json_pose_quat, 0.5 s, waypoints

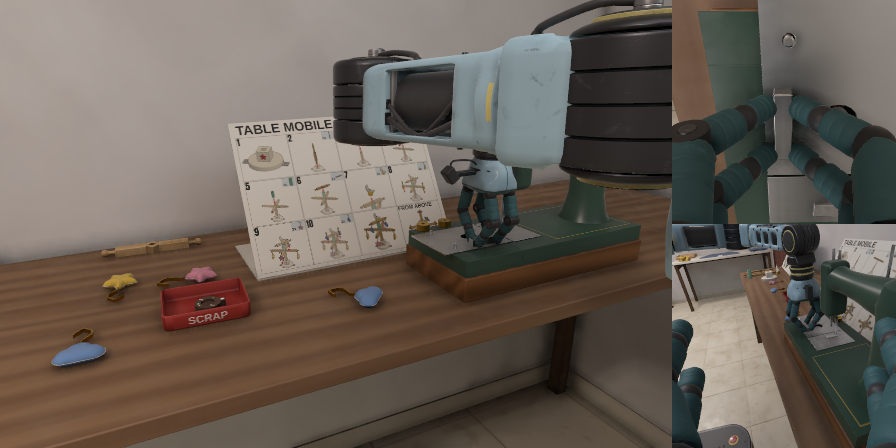R 369 -337 265, 19 98 -7, 98 -20 -9, 112, tips 19 -66 131, 19 66 131, -19 66 131, -19 -66 131. L 489 30 88, 2 0 -100, 100 6 2, 5, tips 18 10 131, 19 -12 131, -19 -11 131, -19 10 131. Camera -162 516 370, 90 -31 -31, -33 -94 -2
{"right": {"position": [0.369, -0.337, 0.265], "rotation": [0.456, -0.584, -0.440, -0.507], "gripper": 0.112, "thumb": [0.019, -0.066, 0.131], "index": [0.019, 0.066, 0.131], "middle": [-0.019, 0.066, 0.131], "ring": [-0.019, -0.066, 0.131]}, "left": {"position": [0.489, 0.030, 0.088], "rotation": [0.005, 0.684, 0.729, 0.007], "gripper": 0.005, "thumb": [0.018, 0.010, 0.131], "index": [0.019, -0.012, 0.131], "middle": [-0.019, -0.011, 0.131], "ring": [-0.019, 0.010, 0.131]}}

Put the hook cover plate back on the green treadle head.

{"left": {"position": [0.489, 0.030, 0.089], "rotation": [0.005, 0.684, 0.729, 0.008], "gripper": 0.023, "thumb": [0.018, 0.019, 0.131], "index": [0.019, -0.020, 0.131], "middle": [-0.019, -0.019, 0.131], "ring": [-0.019, 0.019, 0.131]}}
